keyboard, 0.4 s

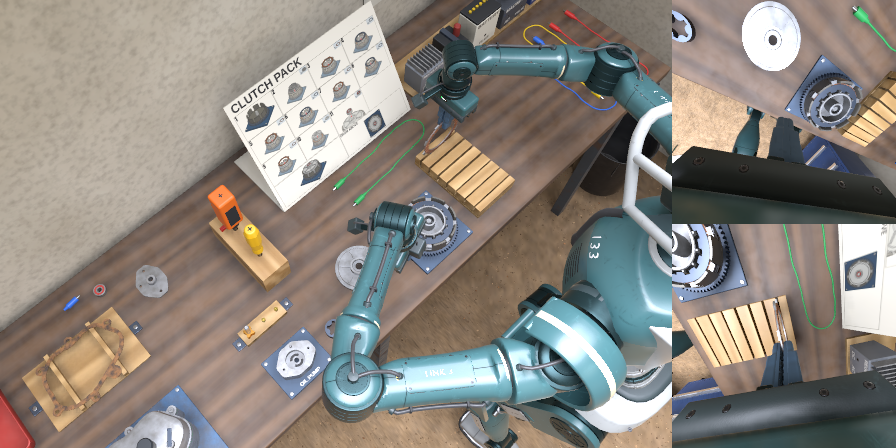R 198 1191 820, -2 100 0, -67 -2 74, 3. L 96 1183 496, 16 98 12, 47 -18 86, 0. Base. Camera 1328, -3 90 43, 100 4 0

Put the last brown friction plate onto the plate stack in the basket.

R> r22 x3
